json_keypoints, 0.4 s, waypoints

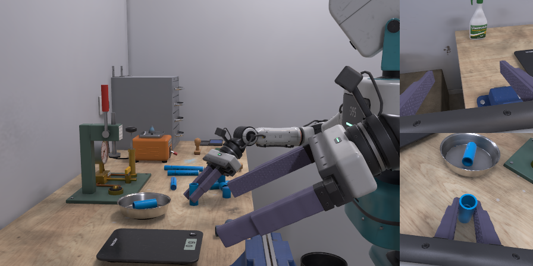R 535 -275 29, 63 44 -64, 57 -82 0, 26. L 407 427 237, 87 -12 -47, -7 -99 11, 128. Camera 409 953 418, 8 -98 -16, -100 -8 0
{"right": {"points": [459.1, -328.0, 105.9, 521.3, -256.4, 28.8, 547.7, -294.5, 28.7]}, "left": {"points": [302.3, 440.7, 293.7, 401.8, 353.3, 245.3, 412.6, 499.9, 228.9]}}

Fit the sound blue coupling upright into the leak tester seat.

{"right": {"points": [459.1, -327.9, 126.9, 528.8, -267.2, 49.8, 540.2, -283.6, 49.7]}}
